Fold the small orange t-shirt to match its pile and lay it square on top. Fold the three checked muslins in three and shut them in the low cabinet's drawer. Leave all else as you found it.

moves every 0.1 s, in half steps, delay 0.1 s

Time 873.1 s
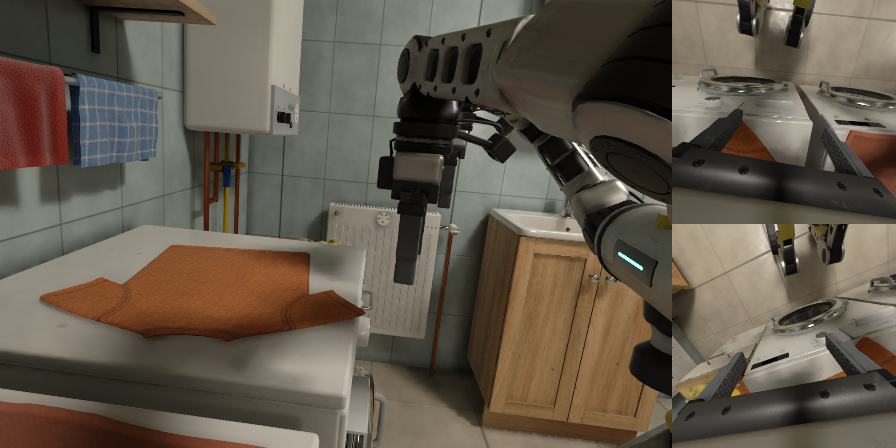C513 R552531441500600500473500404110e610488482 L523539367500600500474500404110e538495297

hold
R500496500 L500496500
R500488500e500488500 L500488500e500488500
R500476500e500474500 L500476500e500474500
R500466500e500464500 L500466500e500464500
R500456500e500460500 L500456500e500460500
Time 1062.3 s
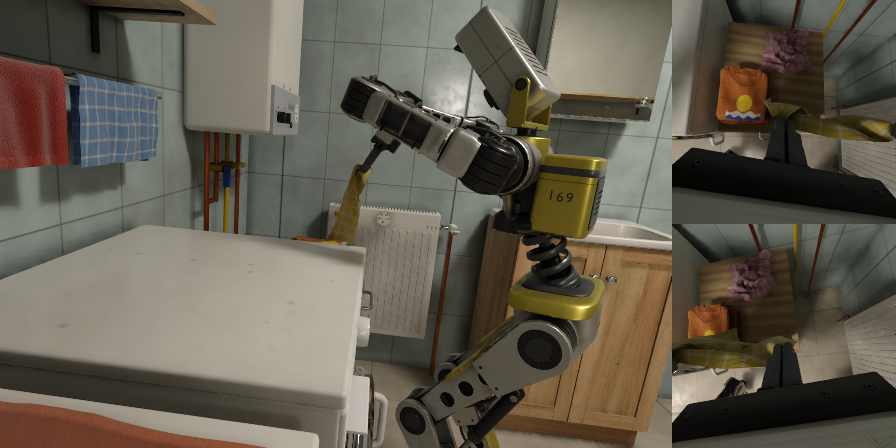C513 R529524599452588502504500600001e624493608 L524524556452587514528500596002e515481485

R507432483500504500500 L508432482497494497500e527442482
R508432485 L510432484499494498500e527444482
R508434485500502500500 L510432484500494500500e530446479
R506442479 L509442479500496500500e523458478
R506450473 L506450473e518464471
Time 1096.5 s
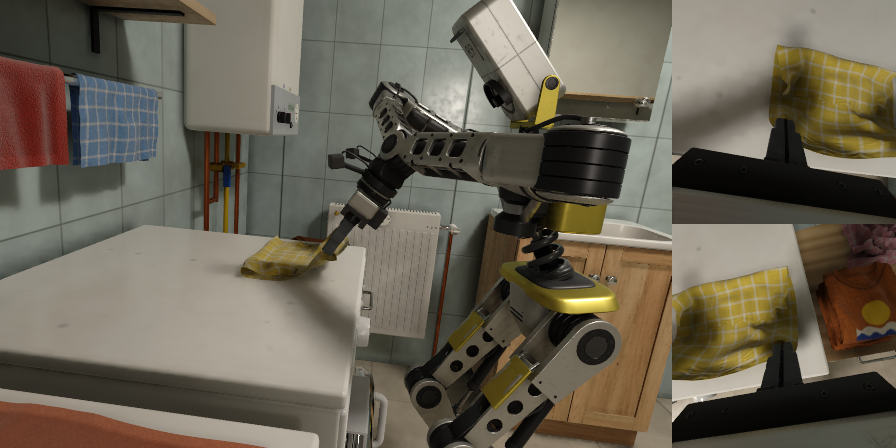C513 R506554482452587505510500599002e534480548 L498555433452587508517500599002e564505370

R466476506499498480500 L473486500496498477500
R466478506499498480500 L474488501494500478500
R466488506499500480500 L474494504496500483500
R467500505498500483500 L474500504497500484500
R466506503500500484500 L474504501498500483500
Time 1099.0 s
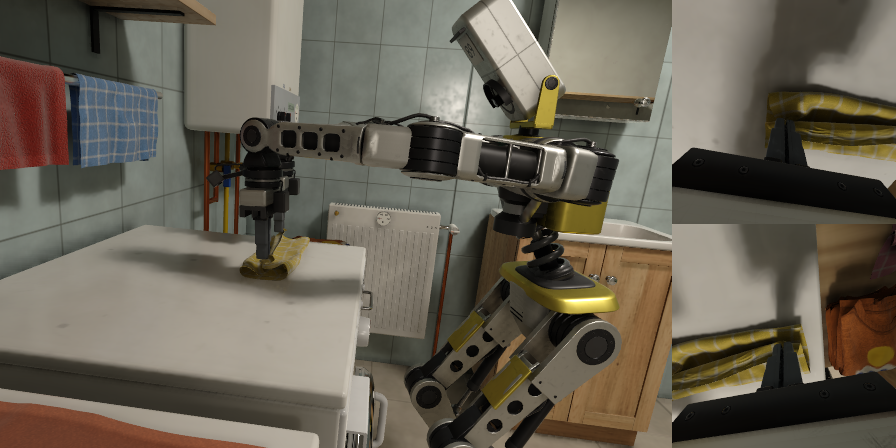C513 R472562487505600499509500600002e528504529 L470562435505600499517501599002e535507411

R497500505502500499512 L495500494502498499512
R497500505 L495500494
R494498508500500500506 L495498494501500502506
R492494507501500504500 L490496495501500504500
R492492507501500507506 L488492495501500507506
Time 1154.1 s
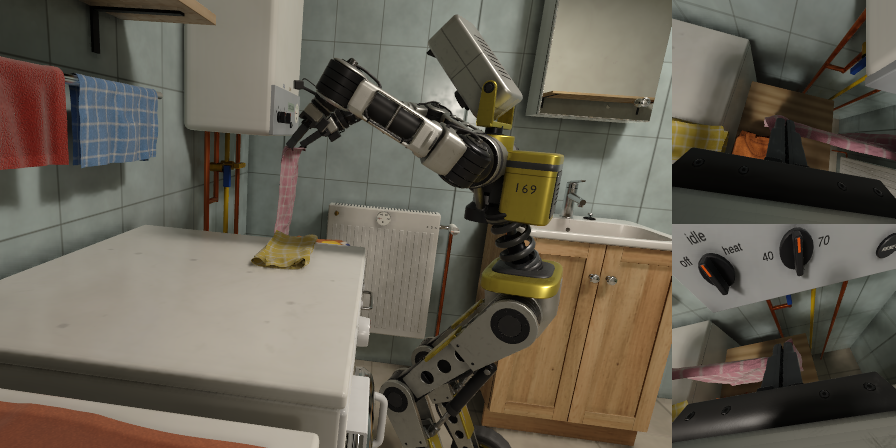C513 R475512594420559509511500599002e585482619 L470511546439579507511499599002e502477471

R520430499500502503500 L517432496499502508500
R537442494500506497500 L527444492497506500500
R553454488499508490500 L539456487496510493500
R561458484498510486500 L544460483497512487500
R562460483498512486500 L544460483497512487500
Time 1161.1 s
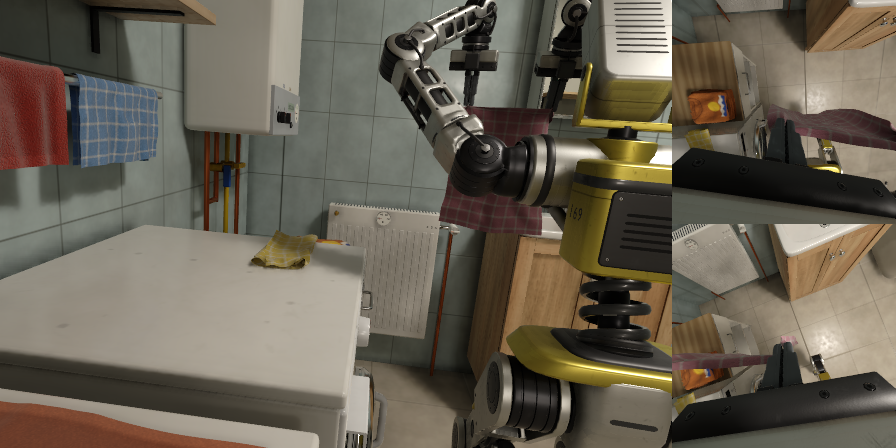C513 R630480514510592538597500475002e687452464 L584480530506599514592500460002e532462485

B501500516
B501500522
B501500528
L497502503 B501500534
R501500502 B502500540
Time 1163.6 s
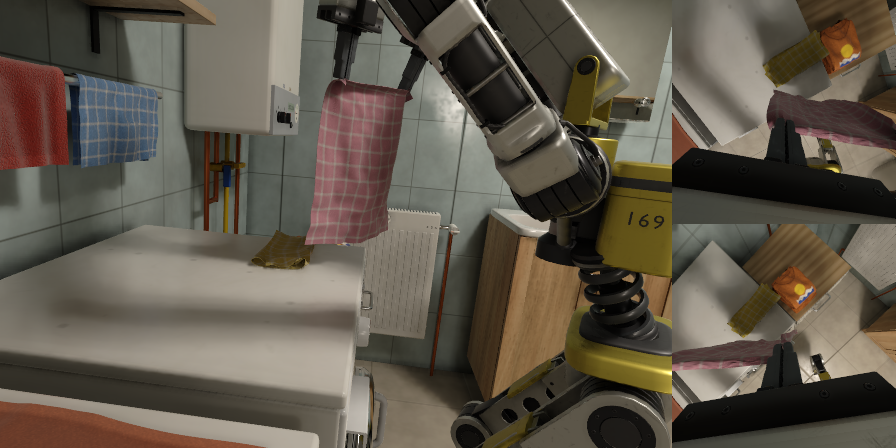C513 R529480473468592523558500581002e597452507 L498480436490599511571499571002e521462371

B504501577
B504500575
B504500572
B504500568
B504500564
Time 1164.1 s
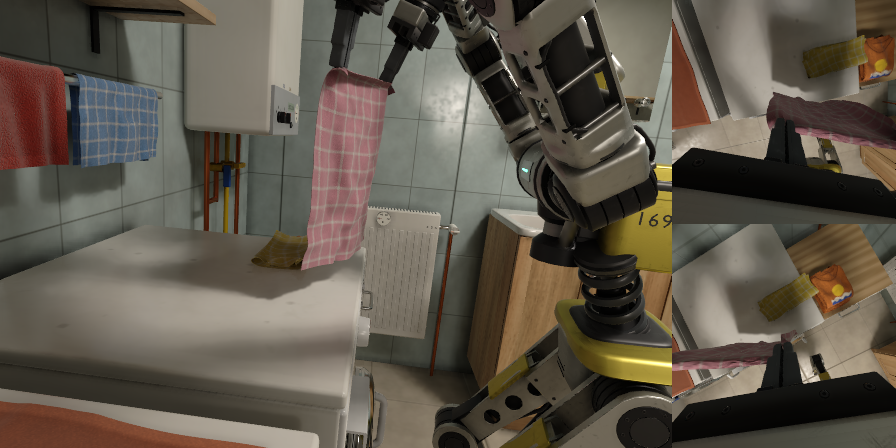C513 R518480449463592513534500594002e573452500 L498480405487599508548499587002e539462348

B504500560
B503500556
B503500551
B503500546
R498502504 L497502500 B502500541
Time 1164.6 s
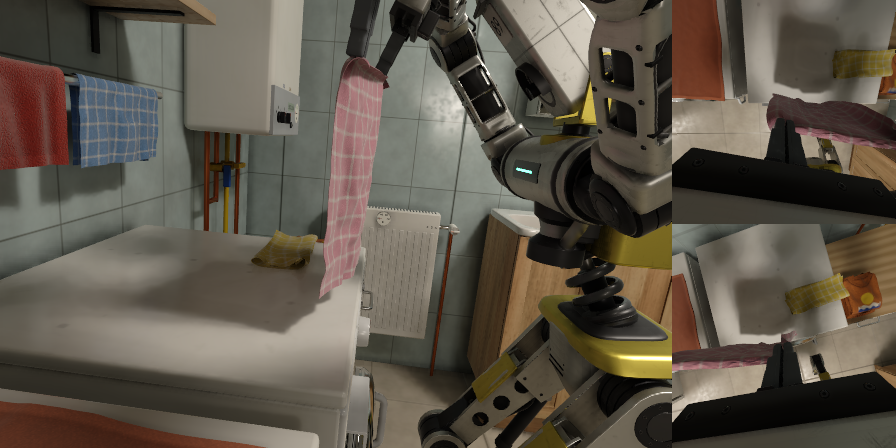C513 R514480429461592505513500599002e558452491 L504480382486599505529499596002e555462335

B502500535
B502500529
R498500504 L497500500 B502500524
B501500518
R500500506 B500501512
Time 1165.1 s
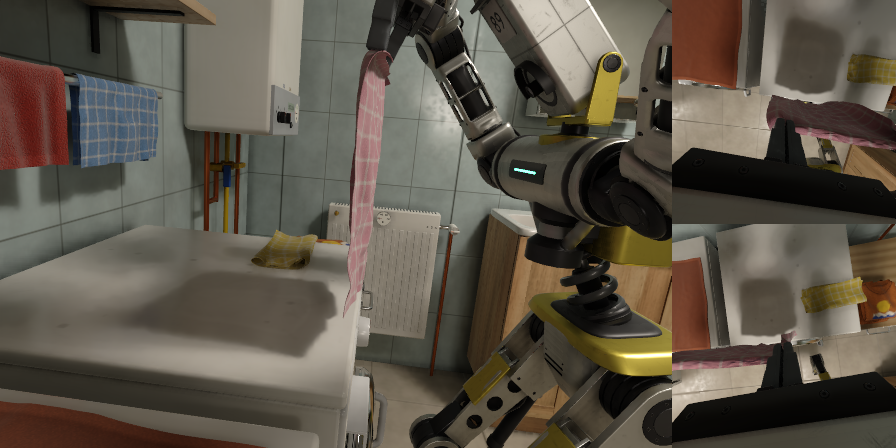C513 R514480419461592501503500600002e550452486 L508480371485599503519499598002e564462330

hold
hold
hold
hold
L499502498
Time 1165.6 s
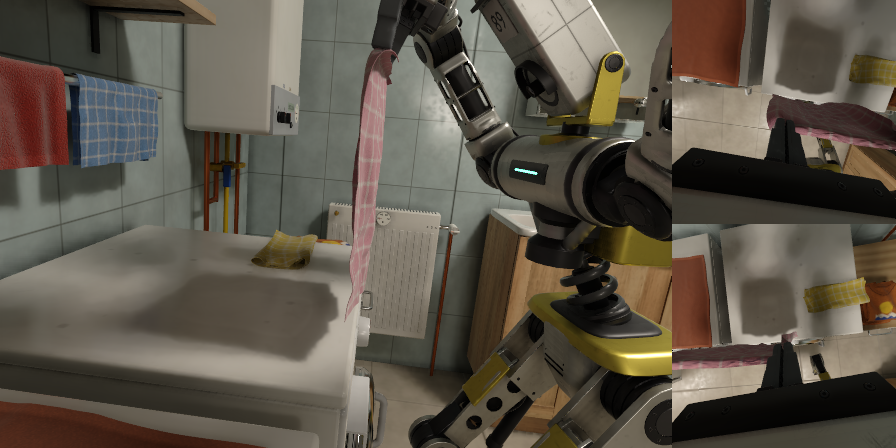C513 R514480419461592501502500600002e550452485 L509480371485599503518499598002e565462329

hold
hold
R500500500500500500500 L500500500500500500500
hold
hold
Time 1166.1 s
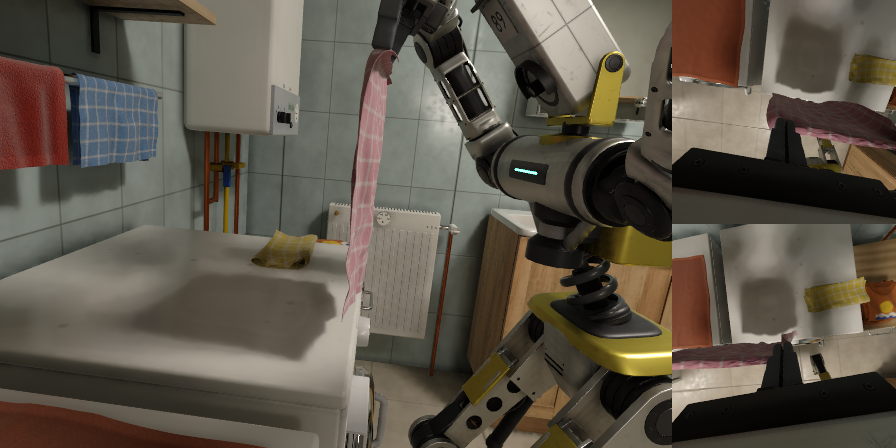C513 R514480418461592501502500600002e550452485 L509480371485599504519499598002e565462329

hold
hold
hold
hold
hold
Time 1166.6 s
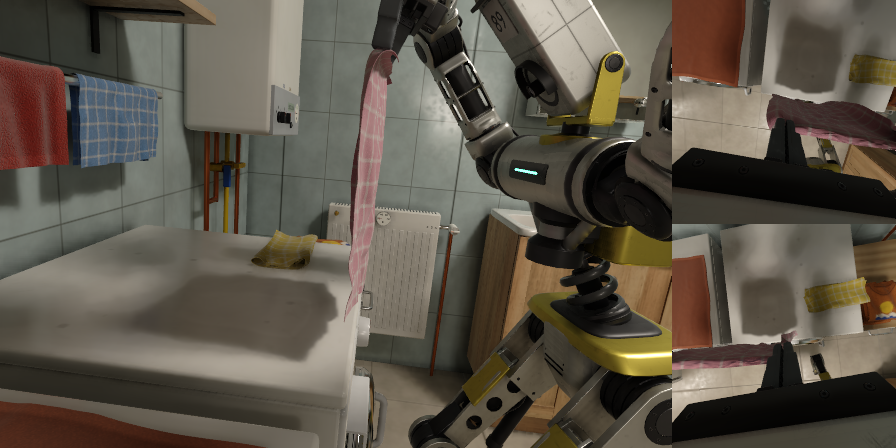C513 R514480418461592501502500600002e550452485 L509480371485599504519499598002e565462329

hold
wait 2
R513510502501500492500 L513510499499500496500e510496496
R525520502500500482500 L524520500498500491500e519492494
R530524501499500477500 L528522499496500490500
R530522501500500476500 L530522498496500490500
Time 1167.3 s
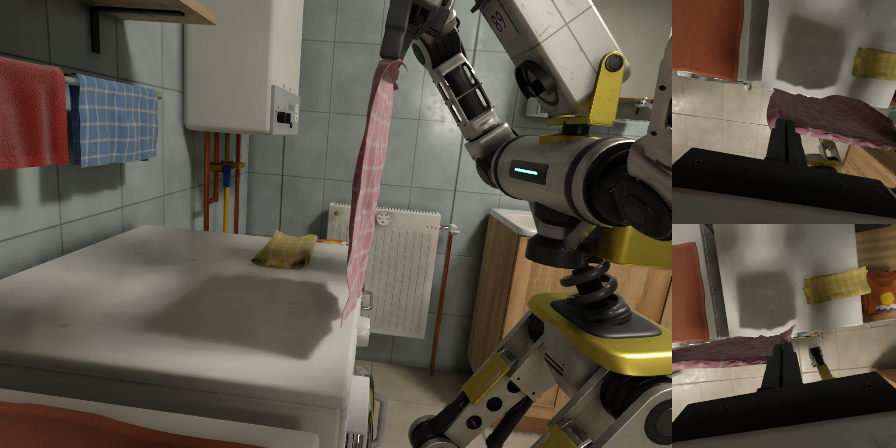C513 R518483418471596500502501600002e548453486 L513483371490599502519500598002e567462328

R530522503502502477500 L530524498496500490500
R528526502500502479500 L528526499496500490500
R517542501499500487500 L518542500
R506560500 L504560499
R501568502 L500570497500500497500
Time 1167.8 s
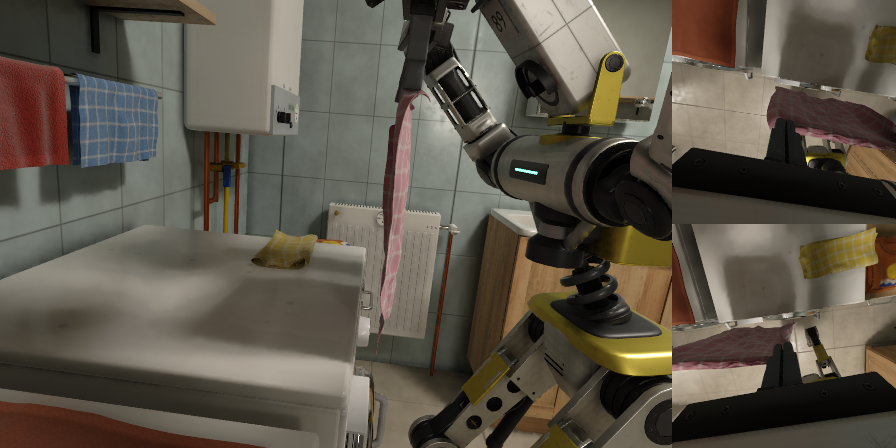C513 R524493419485599500503501600002e544457488 L518493371496600500519500598002e568465324

R500570503 L500570497e502524477
R498570501 L500570500e504520480
R496568501 L494568500498500501500
R474554504501500507500 L474556501498500504500
R451542508502500517500 L453542504501500507500
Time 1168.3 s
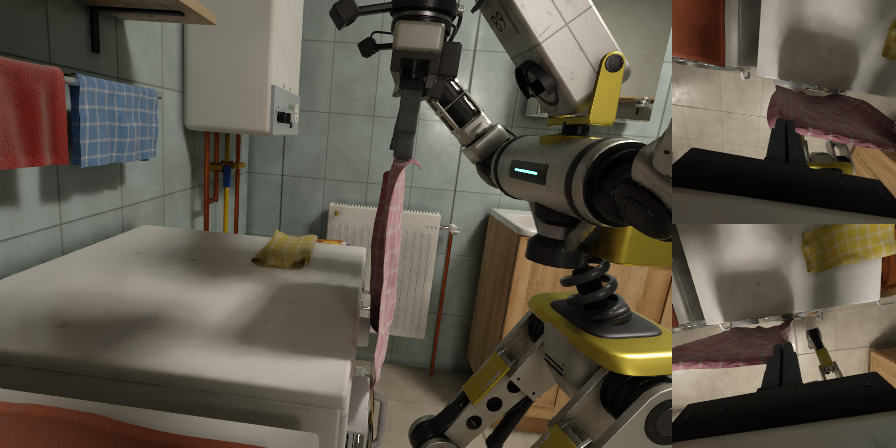C513 R522511419483599500504500600002e539462490 L516511371496600501519500598002e567471320

R441536509501498520500 L443536507502500509500
R441536509501498520500 L441536506502500509500
R440536507501500520500 L440536504499500508500
R440534507501500523500 L440534504499500508500
R440534507501500523500 L439534506501500510500
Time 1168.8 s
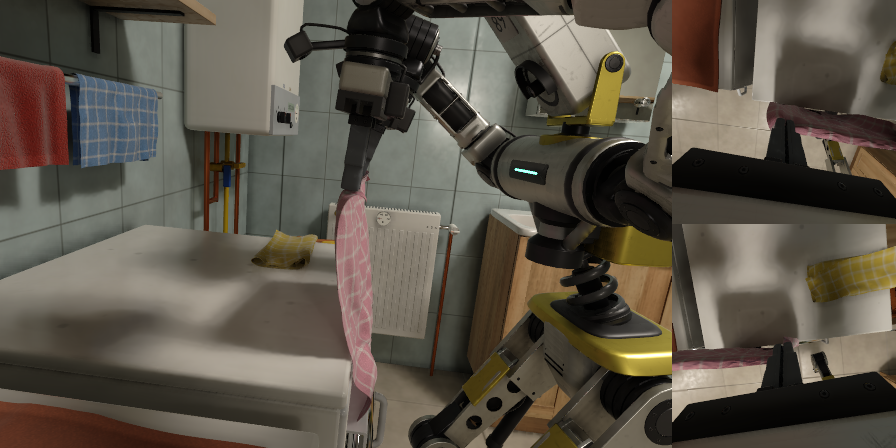C513 R506520421465594501503500600002e537465491 L501520373490599502519500598002e559474323

R441534509501500520500e494506500 L440536507501500510500
R441538509500500518500 L441538506502500509500
R441540509500500518500 L446540505502500509500
R440542507502500517500 L446542505501500510500
R440542507502498517500 L446542505501500510500
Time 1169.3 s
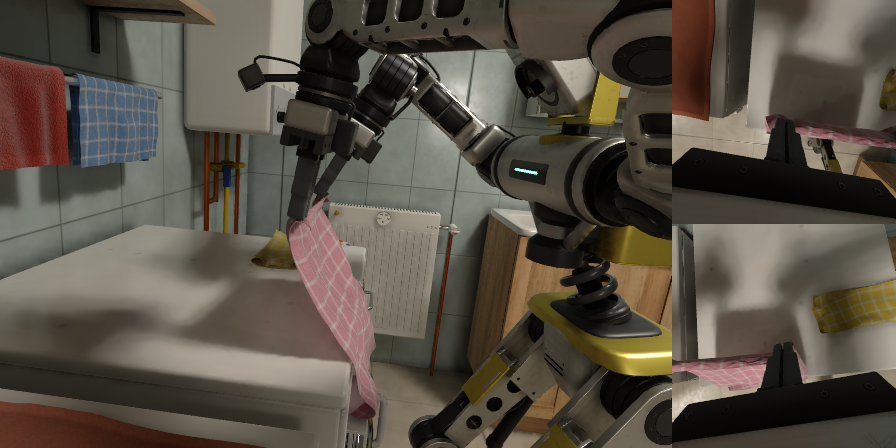C513 R489532422449586502504500600002e534468490 L484532375481598504519500598002e551479327

R441542509502498517500 L446542505501500510500
R441542509502500517500 L444542506501500510500
R443542507502500517500 L444542503499500508500
R443542507500500518500 L446542505501498507500
R441540509500500518500 L446542505502498509500
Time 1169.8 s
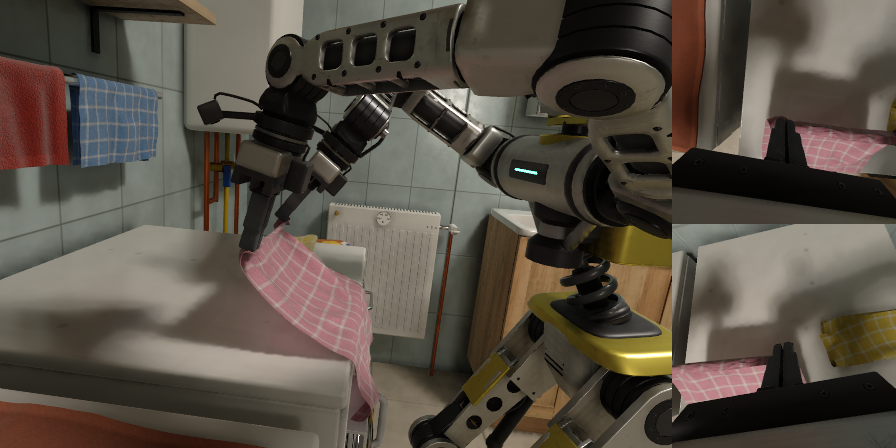C513 R474543424436577502503500600002e529475488 L470543376475597505519500598002e544485332

R441540509502500517500 L444540506501500510500
R436534508502500514500e487526485 L439534506501500513500
R431528509501500513500e487526485 L434528507502500514500
R428526509501500510500 L433526505503500516500
R428526509501498510500 L431526507503500516500
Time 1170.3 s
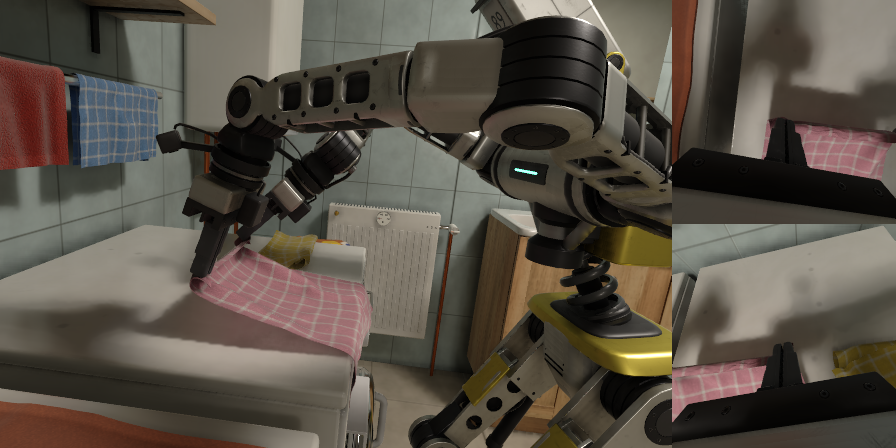C513 R458551426429570502504500600002e525483485 L455551378465593507519500598002e537492338

R428526509502498511500 L431526507503500516500
R428526509501500513500 L433526508502500517500
R428524509501500513500 L433526508502500517500
R434522510501500510500e485552486 L437524507502500514500
R458514507e492538497 L460514503501498510500
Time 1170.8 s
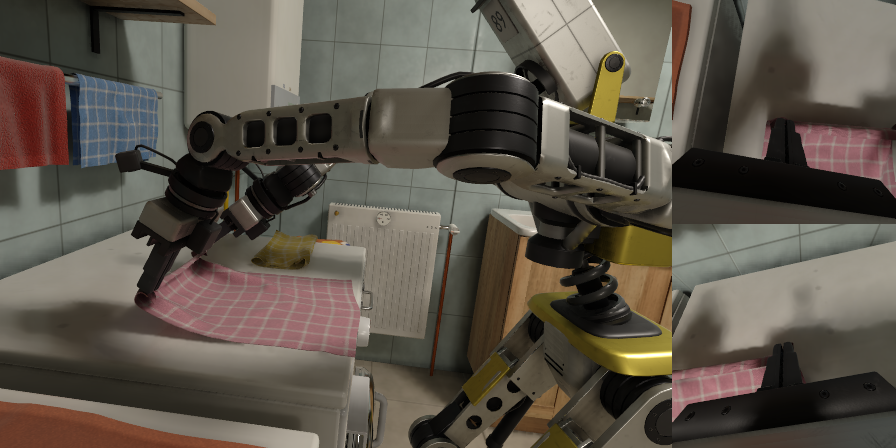C513 R438558428423563503504500600002e521495481 L437559380453588510520500598002e530501348

hold
L499498498
R498498501501500502500
L499500498500500500500
hold
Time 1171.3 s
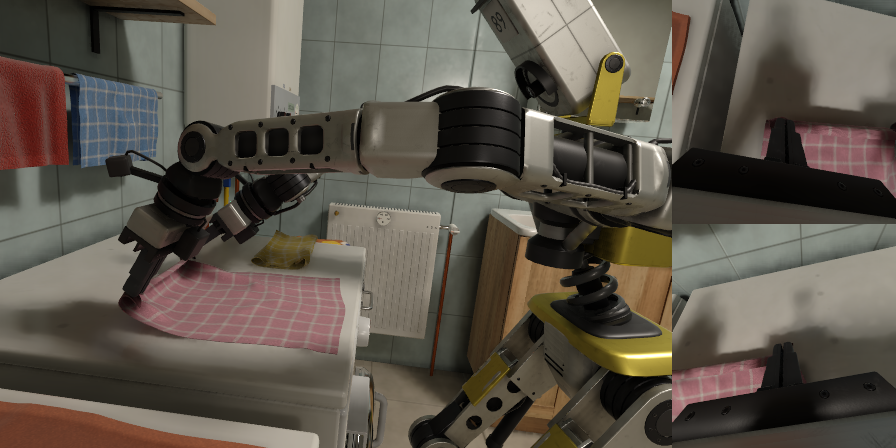C513 R438559428422562502503500600002e521497481 L436558380451587509519500598002e530502349

hold
R478502506500500503500 L482504500501500507500
R464500507 L469502501502500511500
R483490504500500494500 L487492501501500504500
R516476500500500484500 L513474497499498496500
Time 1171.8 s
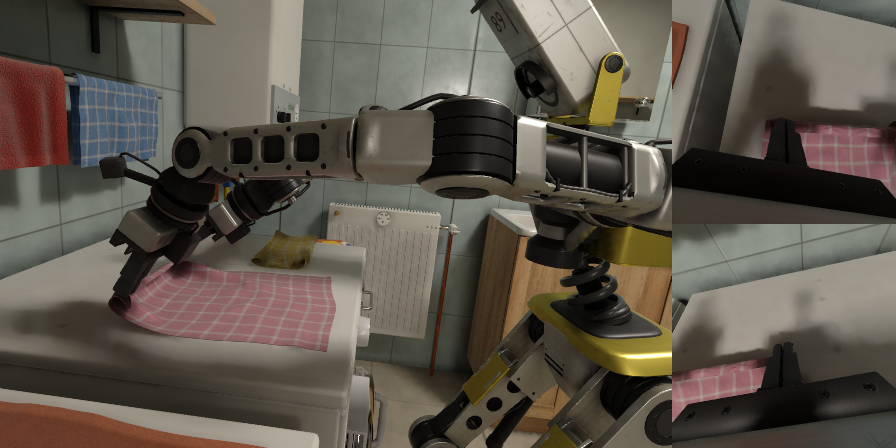C513 R434557429423564502503500600002e520499479 L433558380448585511519499598002e529504351

R533466498500500479500 L529466494498498491500
R536470498500500476500 L532468494496500490500
R536480498500500476500 L533478495495500485500
R538486498502500477500 L534486494496500483500
R541488499500500479500 L537488494496500483500
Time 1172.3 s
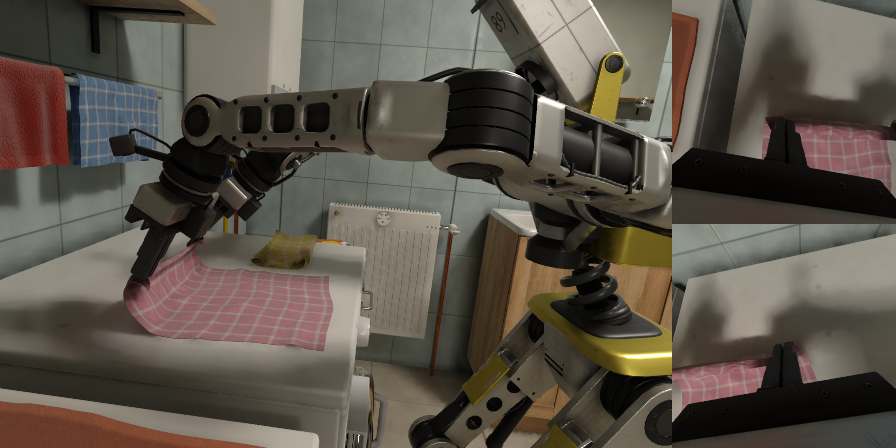C513 R443551428436577502503500600002e522493482 L441552380457590508519500598002e531498348

R541490496499500477500 L537488494496500483500
R540490497500500476500 L537488494497500481500
R540492497500500476500 L536492493497500481500
R540500497500500476500 L536500493494500481500e503486503
R538508498500500476500 L534508494494500481500
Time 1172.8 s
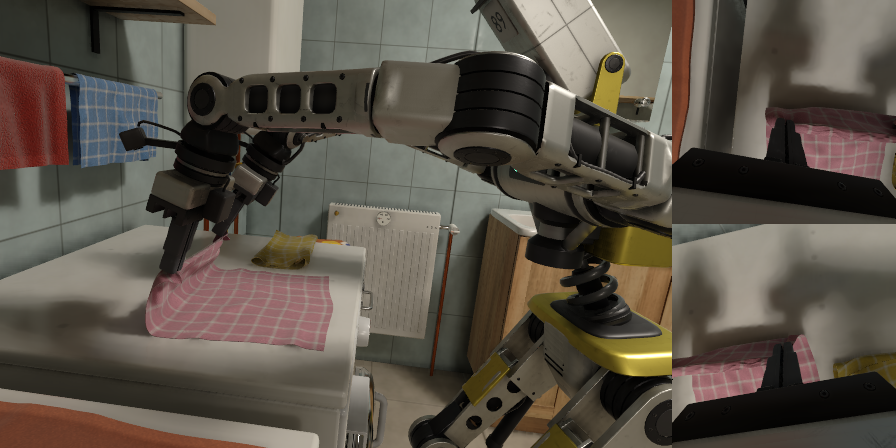C513 R454549426454589501503500600002e522491483 L451550378473596506519500598002e532494347

R538514498500500479500 L533512495496498483500
R538514498500500479500 L534514494496498483500
R538514498500500476500 L536512493496500483500
R538514498500498476500 L534512494496500483500
R533514498500498479500 L529514494496500483500
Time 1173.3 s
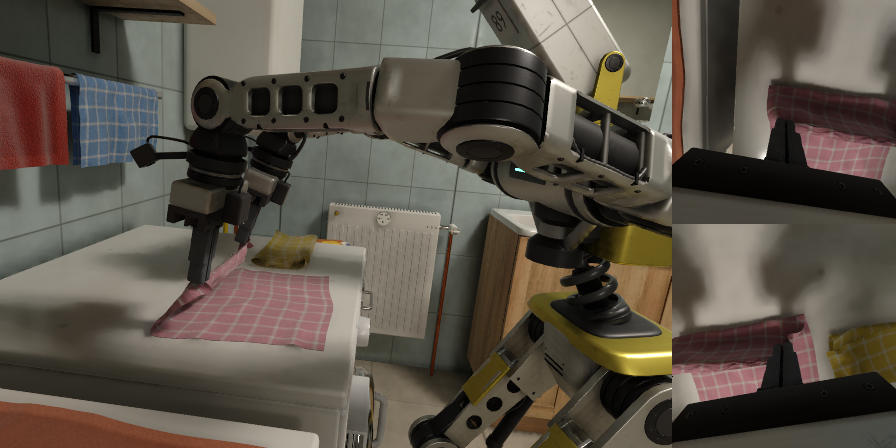C513 R464553425473596500503501600002e522493483 L460553377488599503519500598002e532494347

R528516499500500479500 L522516494497500484500
R526516499500500479500 L517516496495500485500
R523514499501500480500 L517514496497500487500
R514510501502500487500 L511508498498500491500
hold
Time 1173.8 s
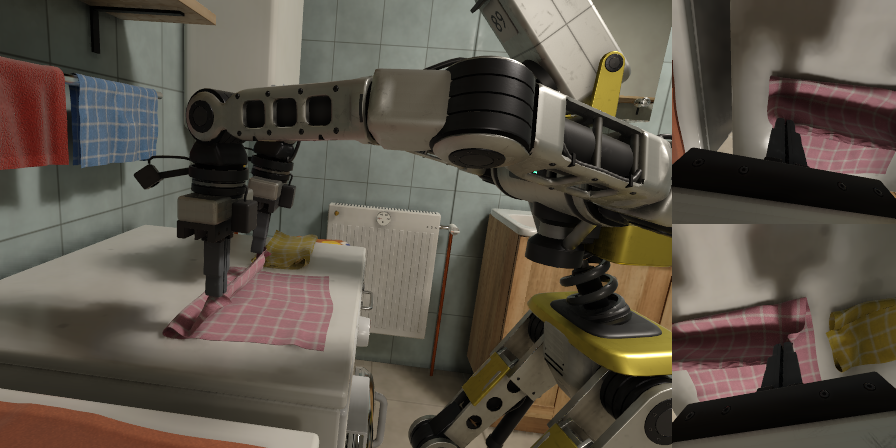C513 R470556425489599500503500600002e521496481 L464556377500600501519499598002e531496349

hold
L500500497
hold
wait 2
R498498504 L499498498498500501500
R488484508499498508500 L491484502498496507500
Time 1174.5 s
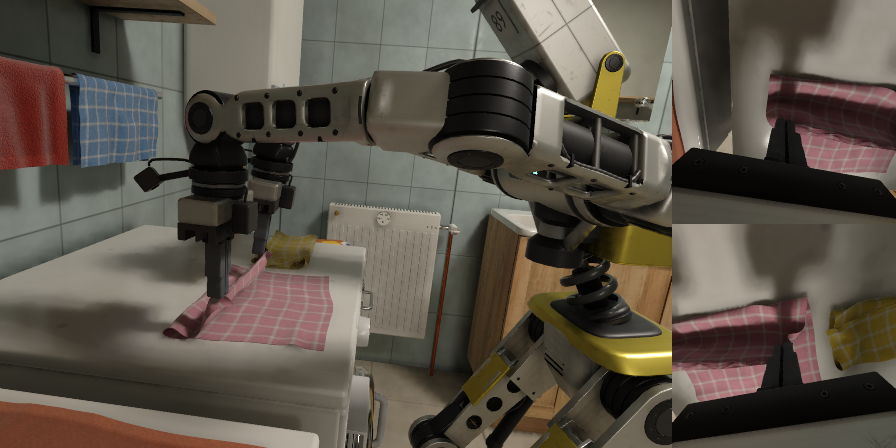C513 R469556425489599500503500600002e521496481 L464556377500600500519500598002e531496349

R476468513500496518500 L484468506499492511500
R472462514500494521500 L481460509501492513500
R471462515501494520500 L481460509501492513500
R469460516503494521500 L481460509500492516500
R471464515501494523500 L480464507500492516500
